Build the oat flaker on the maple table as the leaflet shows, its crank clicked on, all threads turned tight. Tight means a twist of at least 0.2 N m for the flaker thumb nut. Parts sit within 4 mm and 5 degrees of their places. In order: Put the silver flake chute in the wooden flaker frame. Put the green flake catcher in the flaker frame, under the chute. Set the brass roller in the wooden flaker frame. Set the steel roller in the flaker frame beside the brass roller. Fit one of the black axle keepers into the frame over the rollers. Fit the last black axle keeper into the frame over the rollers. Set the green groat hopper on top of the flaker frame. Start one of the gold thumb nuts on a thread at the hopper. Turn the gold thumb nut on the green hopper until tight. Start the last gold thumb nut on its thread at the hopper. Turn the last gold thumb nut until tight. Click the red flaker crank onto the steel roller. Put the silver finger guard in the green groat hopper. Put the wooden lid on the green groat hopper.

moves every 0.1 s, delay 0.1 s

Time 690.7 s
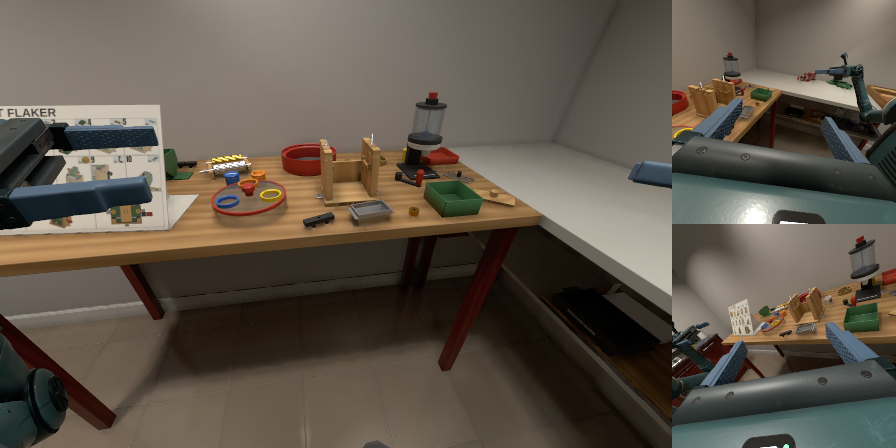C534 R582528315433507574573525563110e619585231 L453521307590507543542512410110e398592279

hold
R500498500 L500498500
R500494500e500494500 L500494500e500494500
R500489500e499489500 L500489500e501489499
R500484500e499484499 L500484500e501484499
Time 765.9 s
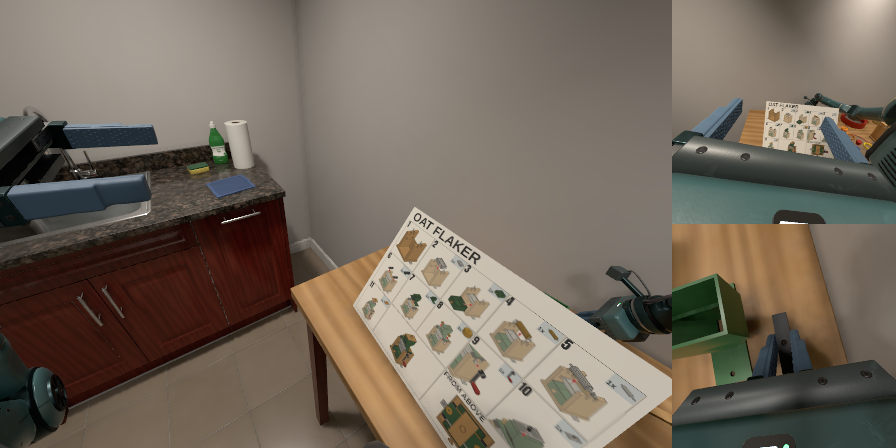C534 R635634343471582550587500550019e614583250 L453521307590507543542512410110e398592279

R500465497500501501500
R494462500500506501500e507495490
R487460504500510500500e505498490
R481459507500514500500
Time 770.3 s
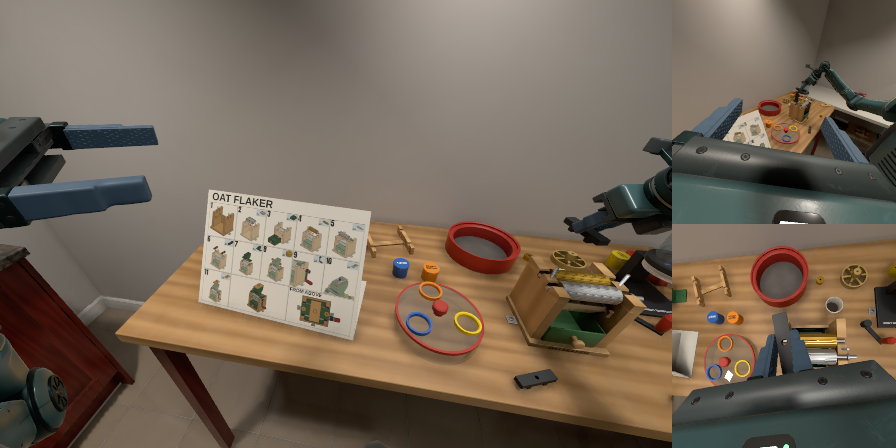C534 R617570349499582557600500502019e619569255 L453521307590507543542512410110e398592280

hold
hold
hold
hold
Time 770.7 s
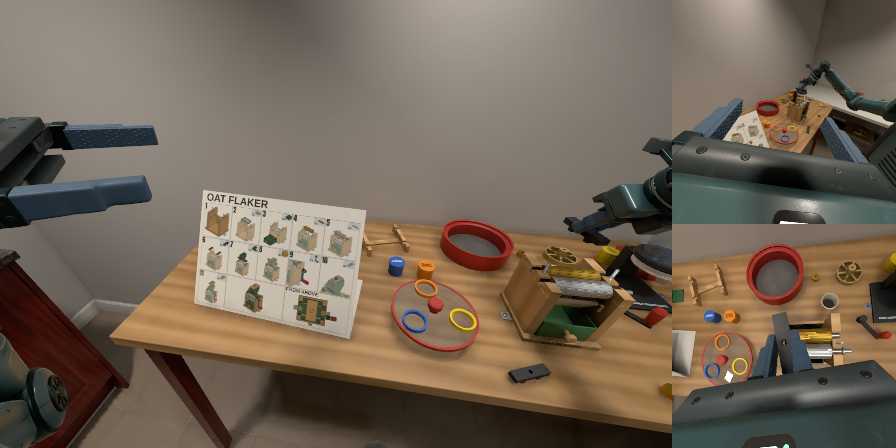C534 R617570349499582557600500502019e619569256 L453521307590507543542512410110e398592279

R494508500500505500500
R488516501500511500500
R487524502500512499500
R490528501500510499500
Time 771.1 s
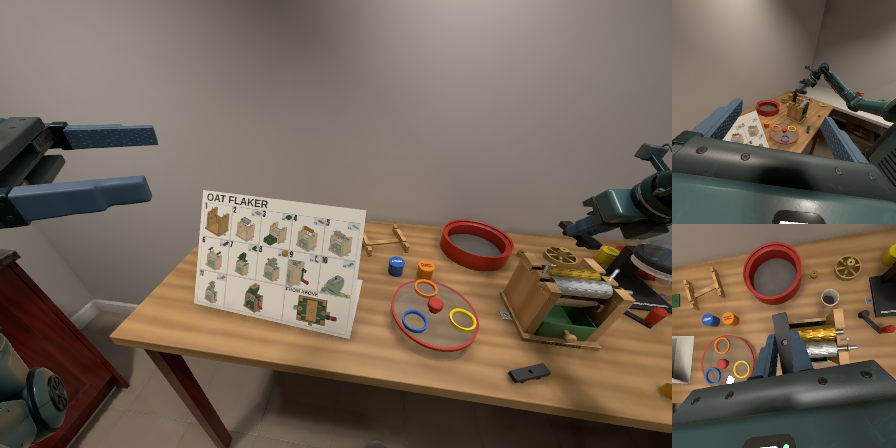C534 R614574349503582557600500494019e618571256 L453521307590507543542512410110e398592279

R495524500500505500500
R498517500
R500510500
R500504500500501500500
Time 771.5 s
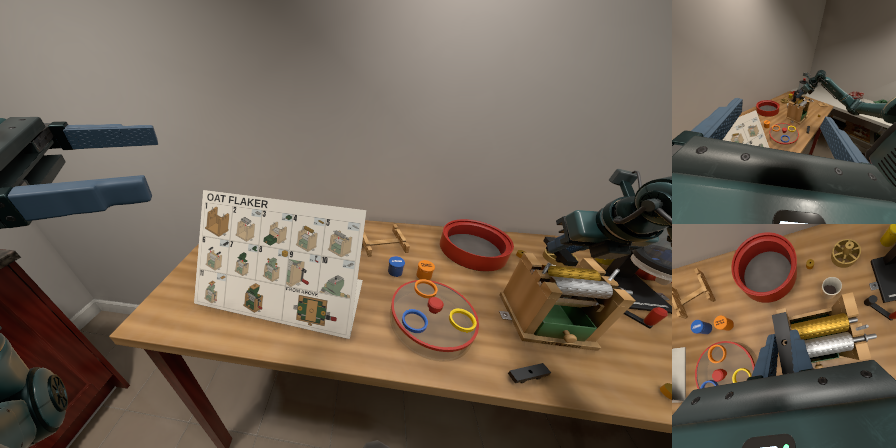C534 R611583349509582557599500485019e617576254 L453521307590507543542512410110e398592279

R500501500
hold
hold
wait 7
R499506501500499500500
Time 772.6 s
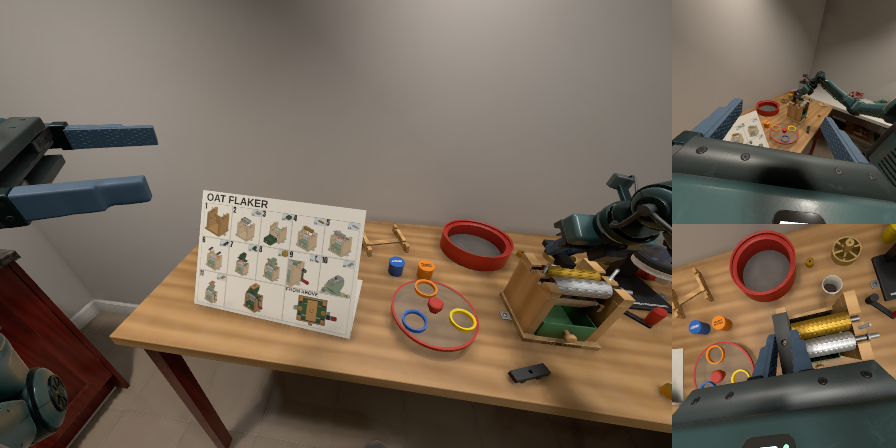C534 R611585349509582557599500484019e617577253 L453521307590507543542512410110e398592279

R498512502
R499514501
R500512500
R500510500
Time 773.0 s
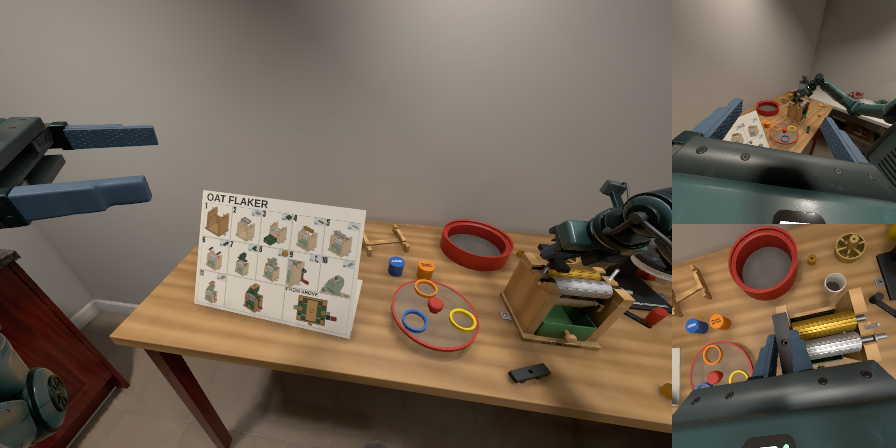C534 R611588350509582557599500485019e617578252 L453521307590507543542512410110e398592279

R500507500
R500504500
hold
hold
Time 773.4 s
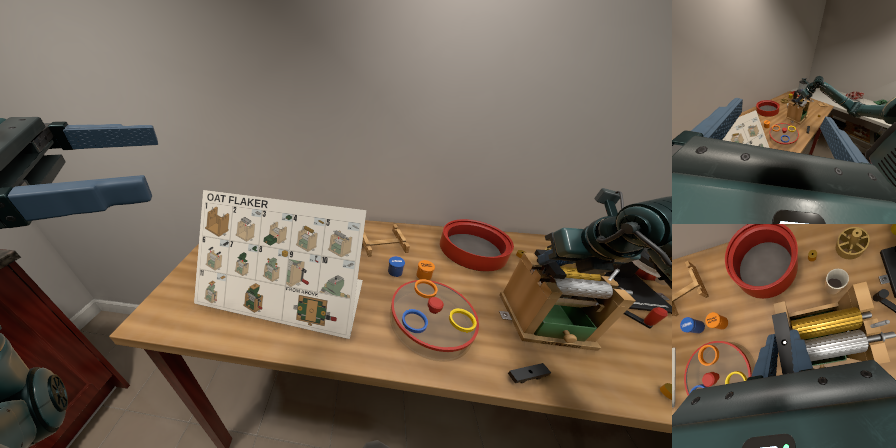C534 R611592350508582557599500485019e617579251 L453521307590507543542512410110e398592279

R500505500
R499510500
R499511500
R500509501
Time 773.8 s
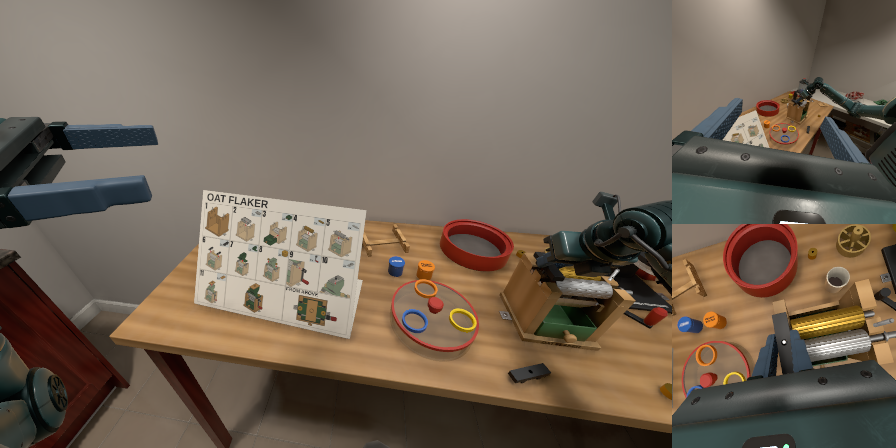C534 R611594350509582557599500485019e616580251 L453521307590507543542512410110e398592279

R501508500
R501507500
hold
hold
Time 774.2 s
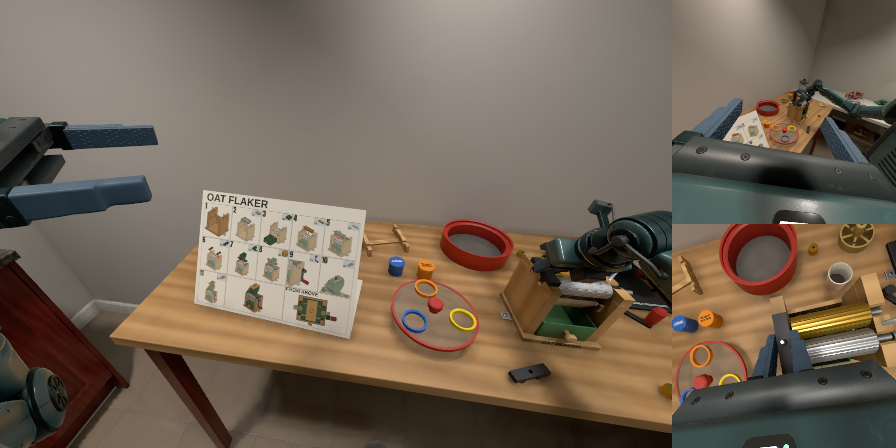C534 R611598350509582557599500485019e616581250 L453521307590507543542512410110e398592279

hold
R500502500499500500517
hold
hold
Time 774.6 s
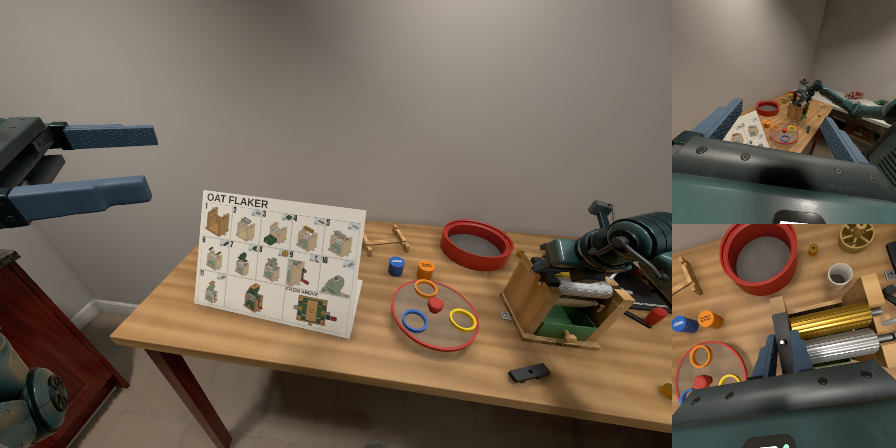C534 R611598350509582557599500485023e616581250 L453521307590507543542512410110e398592279

hold
hold
hold
R500494498
R499484496e501497502
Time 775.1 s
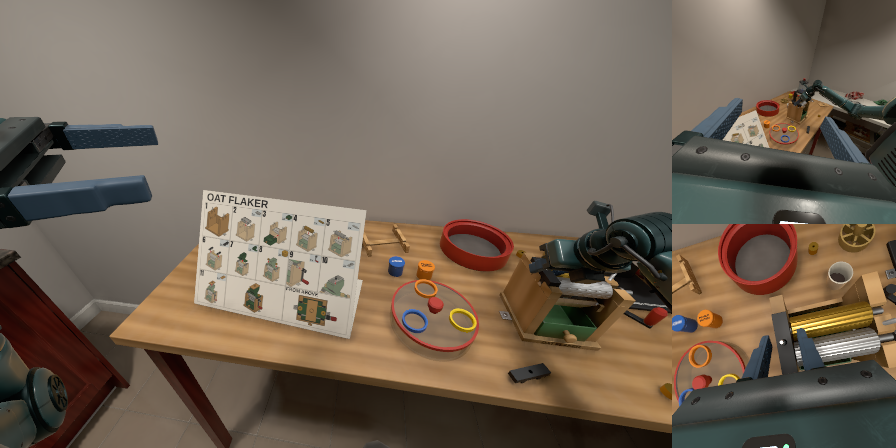C534 R611599350509582557599500485036e616581250 L453521307590507543542512410110e398592279

R499473496e501494505
R499465496
R499469494499504500512
R498480489498512502500
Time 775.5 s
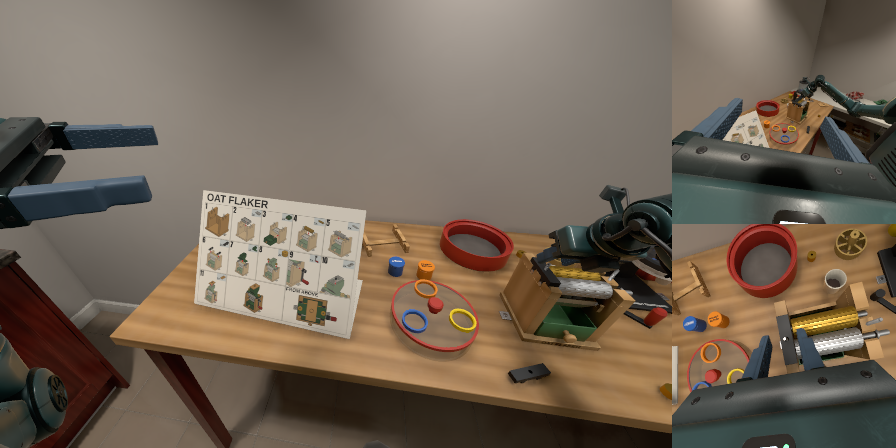C534 R611588348509582557599500485036e617578252 L453521307590507543542512410110e398592279

R495500482496521503500
R494520476495527503500e499507495
R492534472495530504500e504503488
R491537469495531505500e508497487
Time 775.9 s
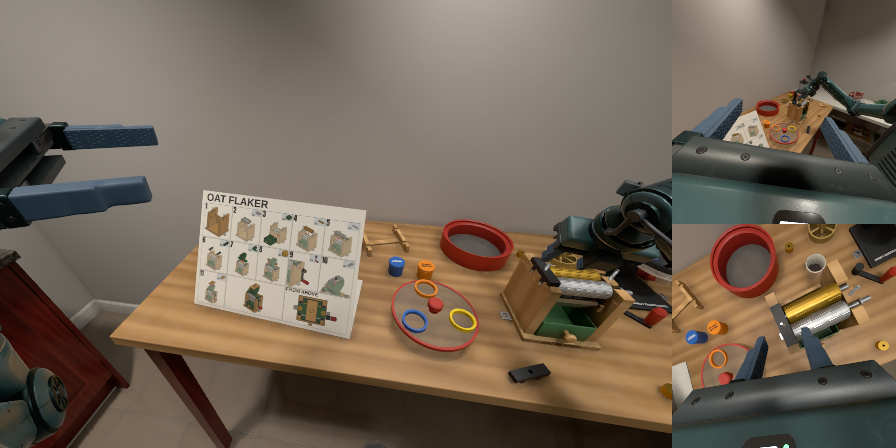C534 R609587341520585548590502457048e617578252 L453521307590507543542512410110e398592279

R489537468495531504500e508494490
R487537467495531504500e505494494
R485536467495531505500e503495497
R483536466495531505500e502497499
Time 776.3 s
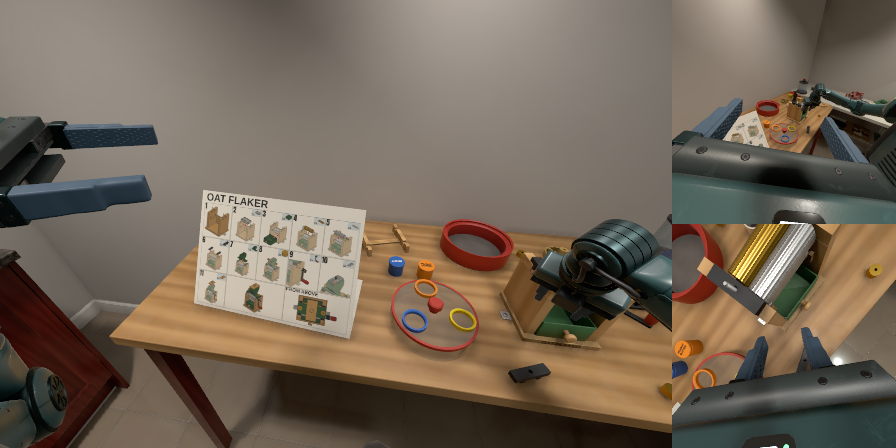C534 R604602329532589532565504424048e620576247 L453521307590507543542512410110e398592279

R484536469495528504500e501498500
R487536476496522503500e500501500
R491532485498514502500e498506499
R496525494
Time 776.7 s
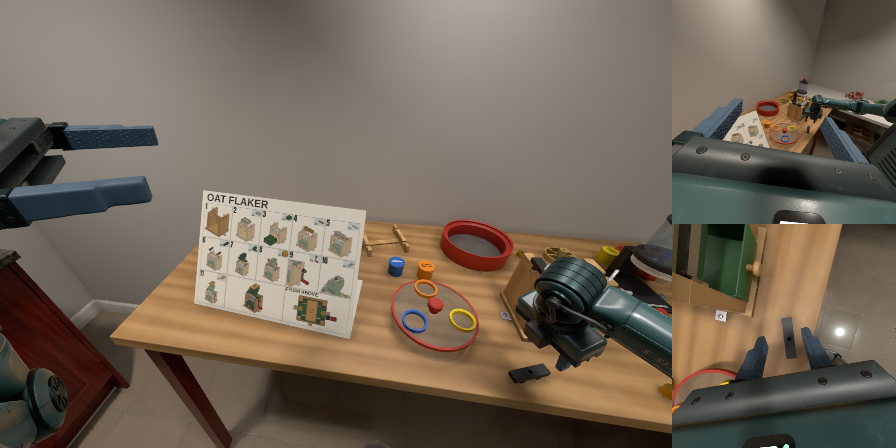C534 R597620314535593509524500403048e620576247 L453521307590507543542512410110e398592279

R499516499500501501500
R500508500
R500503500
R500501500
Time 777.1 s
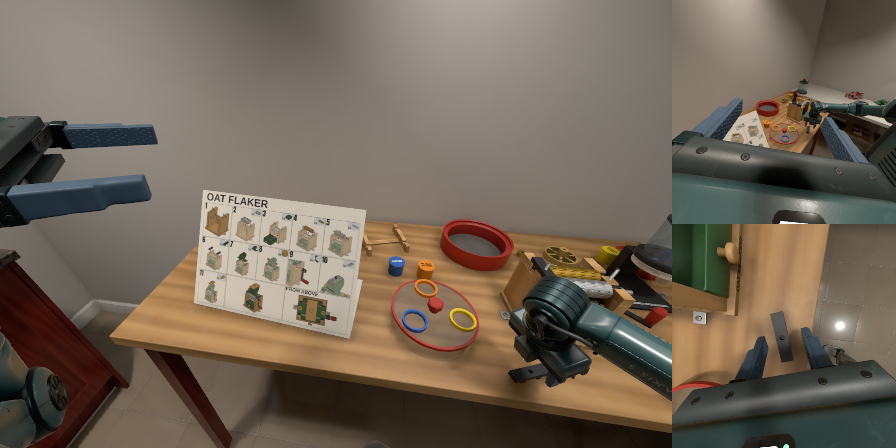C534 R596628312534594507519500402048e620578246 L453521307590507543542512410110e398592279

hold
hold
R500508503499500500500
R500515505
R501517504
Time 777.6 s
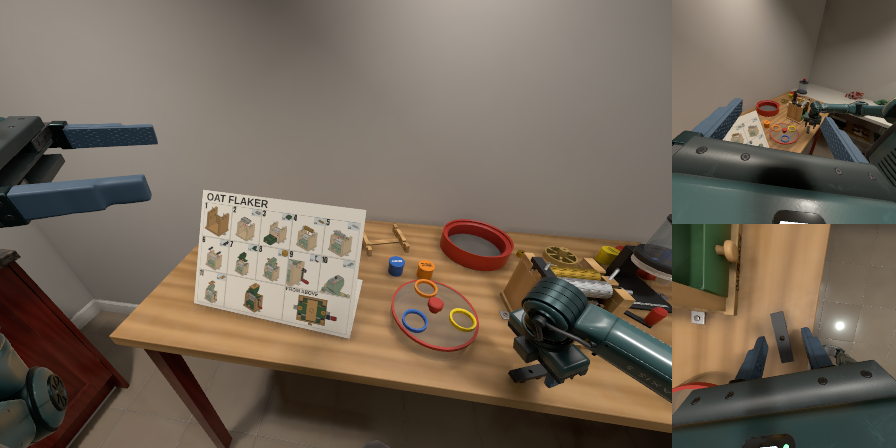C534 R596628312534594507519500402048e619579246 L453521307590507543542512410110e398592279

R502515501500499500500
R502508500
R501502500
hold
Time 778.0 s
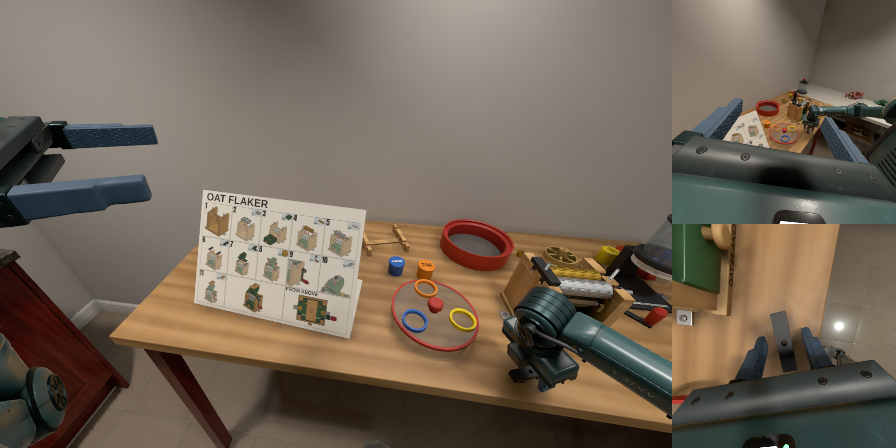C534 R596635314533594506520499402048e618580246 L453521307590507543542512410110e398592279

R500500500500500500460
R500500500500500500460
R500500500500500500460
R500500500500500500463
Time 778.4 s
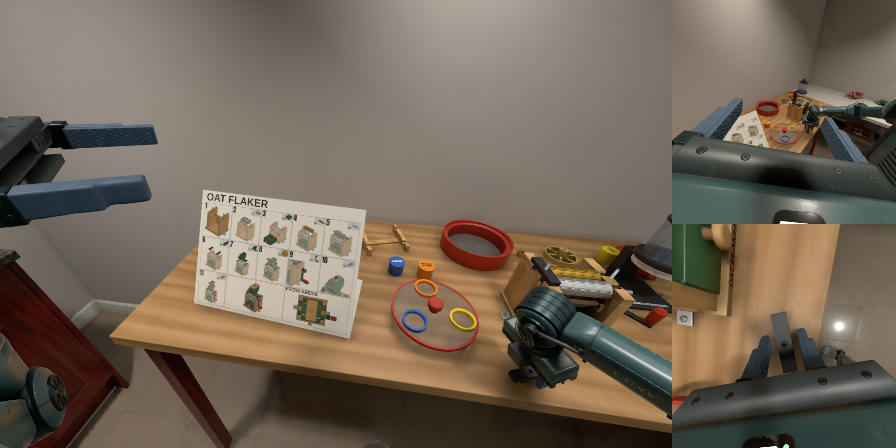C534 R596635314533594506520499402037e618580246 L453521307590507543542512410110e398592279

hold
hold
hold
hold
R499490500
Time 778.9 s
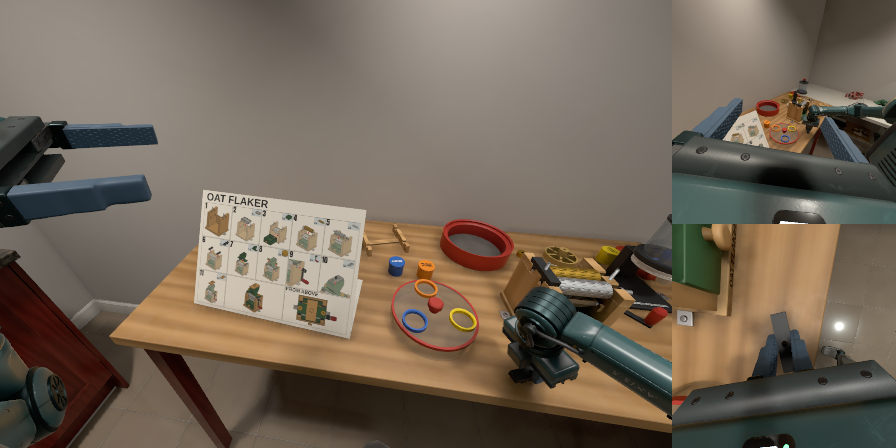C534 R596635314533594506520499402019e618580246 L453521307590507543542512410110e398592279

R499478500
R499467501
R499459501501498500500
R505454504504492500500
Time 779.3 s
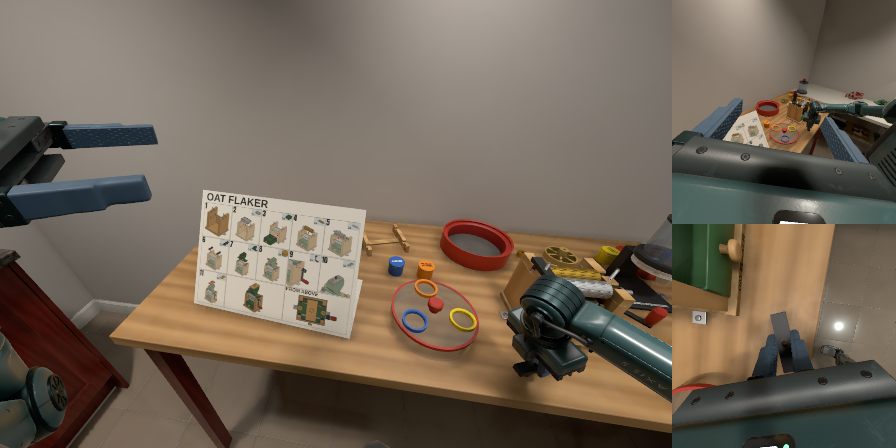C534 R596626314534594506520499402019e619578247 L453521307590507543542512410110e398592279

R512451507507486500500
R515449509509482500500
R516449509510481500500
R516449509510481500500
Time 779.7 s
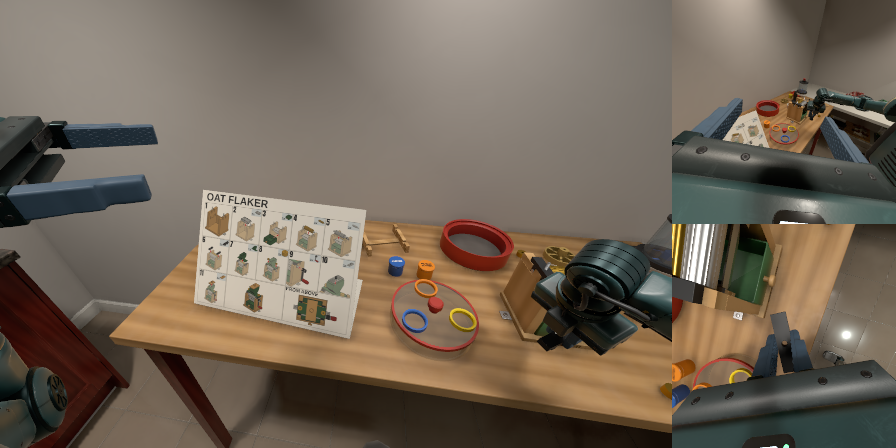C534 R599608316532593519535507407019e625568243 L453521307590507543542512410110e398592279

R515448509510480500500
R516448511510478499500
R520453513508477499500
R528463519504475498500
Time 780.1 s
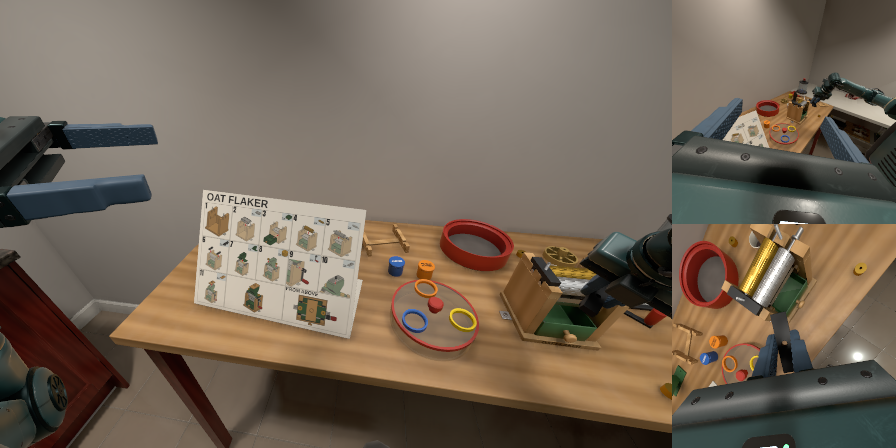C534 R607582320522587544565520427019e630556233 L453521307590507543542512410110e398592279

R535476525500474496500
R539493529496476495500
R541506530492479494500
R541513530491481493500
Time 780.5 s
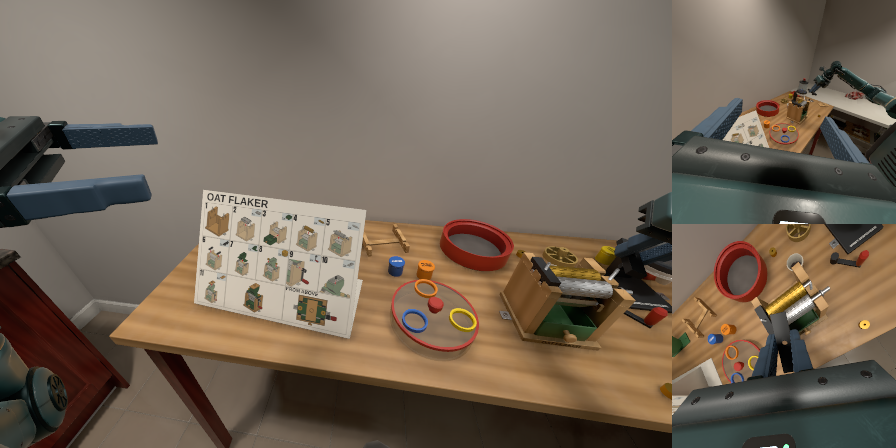C534 R622571330508586550588517456019e630554236 L453521307590507543542512410110e398592279

R540517528491482493500
R534521523491485493500
R526523517493489494500
R515522509496494496500
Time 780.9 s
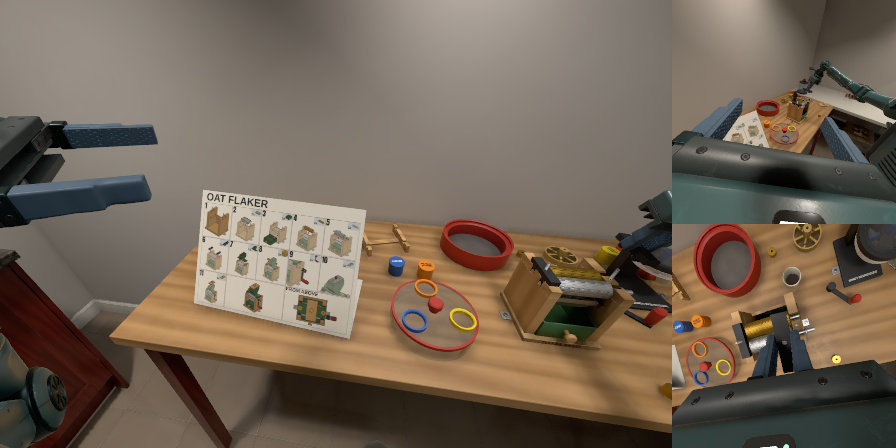C534 R638576342504591540597506478019e625556253 L453521307590507543542512410110e398592279

R505519503
R501513500
R500506500
hold
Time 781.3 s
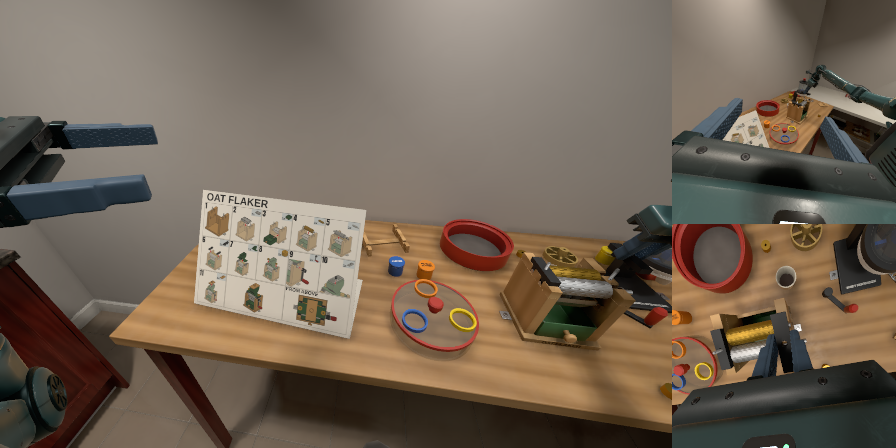C534 R643585345505593536599500485019e623557256 L453521307590507543542512410110e398592279

hold
hold
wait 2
R499506500499500500500
R499513500498500500500
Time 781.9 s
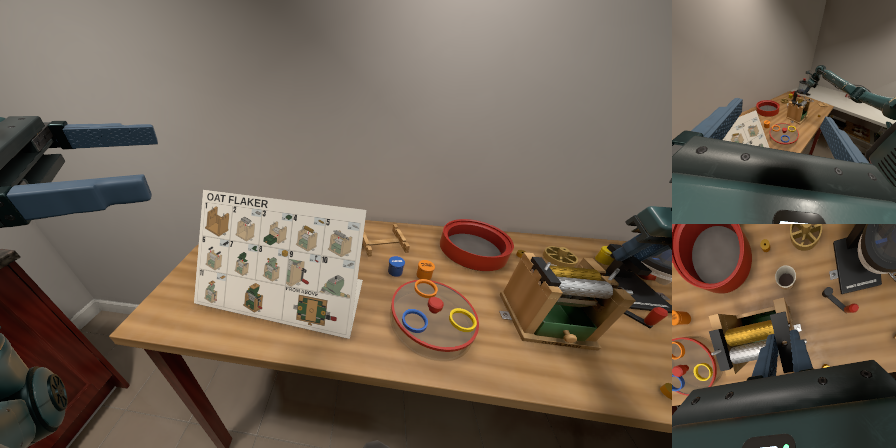C534 R643586346505593536599500485019e623557256 L453521307590507543542512410110e398592279

R500514500
R500512500
R500509500
R500507500
